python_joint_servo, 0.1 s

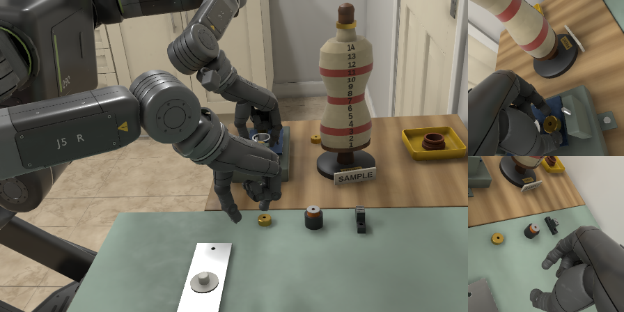R joints 116 80 -108 113 94 -51 -3, 473 -325 102, 0 0 -100, 82 57 0, 17, tips 15 24 124, 15 70 126, 7 43 74, -10 41 66, -22 39 60. L joints 102 8 -99 106 56 -95 114, 467 -44 61, 0 -1 -100, -97 -25 0, 14, tips 16 -26 125, 15 -66 125, 6 -43 71, -10 -40 63, -22 -39 57. Torso joints 184. Base. Camera 559 -919 518, -15 86 -48, 99 11 -10
right.servo_j([2.031, 1.396, -1.891, 1.976, 1.641, -0.882, -0.052])
right.gripper.move(0.017)
right.move_thumb(0.015, 0.024, 0.124)
right.move_index(0.015, 0.070, 0.126)
right.move_middle(0.007, 0.043, 0.074)
right.move_ring(-0.010, 0.041, 0.066)
right.move_little(-0.022, 0.039, 0.060)
left.servo_j([1.773, 0.131, -1.732, 1.846, 0.974, -1.661, 1.985])
left.gripper.move(0.014)
left.move_thumb(0.016, -0.026, 0.125)
left.move_index(0.015, -0.066, 0.125)
left.move_middle(0.006, -0.043, 0.071)
left.move_ring(-0.010, -0.040, 0.063)
left.move_little(-0.022, -0.039, 0.057)
torso.move(0.184)
base.move(0.000, 0.000, 0.000)

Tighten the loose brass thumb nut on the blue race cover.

right.servo_j([2.029, 1.395, -1.893, 1.977, 1.640, -0.880, -0.051])
right.move_index(0.015, 0.069, 0.126)
right.move_middle(0.006, 0.043, 0.074)
right.move_ring(-0.010, 0.041, 0.065)
right.move_little(-0.021, 0.039, 0.060)
left.servo_j([1.759, -0.030, -1.720, 1.613, 1.167, -1.904, 2.389])
left.gripper.move(0.010)
left.move_thumb(0.015, -0.031, 0.125)
left.move_index(0.015, -0.063, 0.125)
left.move_middle(0.006, -0.043, 0.074)
left.move_ring(-0.010, -0.040, 0.066)
left.move_little(-0.022, -0.039, 0.060)
torso.move(0.185)
